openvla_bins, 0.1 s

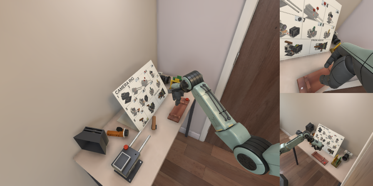R 224 48 829, 9 78 62, -9 -62 78, 14, tips 19 33 149, 20 80 150, 8 52 89, -13 49 80. Base. Camera 704, -10 -77 -63

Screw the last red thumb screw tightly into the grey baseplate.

142 121 139 129 137 136 30 128 128 128 128 128 128 128 128 128 128 128 128 128 128 128
